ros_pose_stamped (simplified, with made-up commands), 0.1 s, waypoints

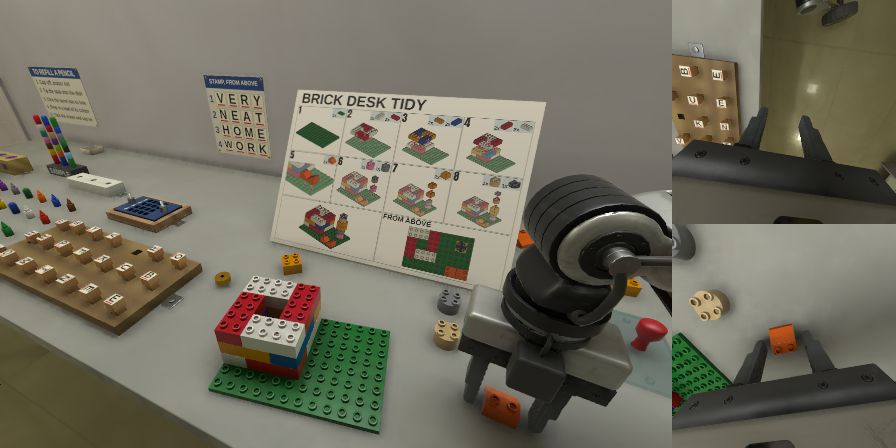R 311 -172 19, 0 0 -100, -47 -88 0, 50. L 340 380 122, 0 0 -100, -87 50 0, 44. Base. Head 0 30. Camera 130 0 335, 87 0 -50, 0 -100 0
right_pose: {position: {x: 0.3110, y: -0.1723, z: 0.0193}, orientation: {x: 0.970, y: -0.243, z: 0.000, w: 0.001}}
right_gripper: {position: 0.0502}
left_pose: {position: {x: 0.3403, y: 0.3796, z: 0.1221}, orientation: {x: 0.500, y: -0.866, z: -0.001, w: 0.002}}
left_gripper: {position: 0.0442}
base: {forward: 0.0000, left: 0.0000, turn_left: 0.000}
head: {pan: 0.000, tilt: 0.524}

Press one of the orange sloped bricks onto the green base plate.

right_pose: {position: {x: 0.3108, y: -0.1715, z: 0.0201}, orientation: {x: 0.971, y: -0.239, z: 0.000, w: 0.001}}
left_pose: {position: {x: 0.3395, y: 0.3801, z: 0.1224}, orientation: {x: 0.497, y: -0.867, z: 0.000, w: 0.001}}
left_gripper: {position: 0.0452}
base: {forward: 0.0001, left: 0.0000, turn_left: 0.001}
head: {pan: -0.018, tilt: 0.516}
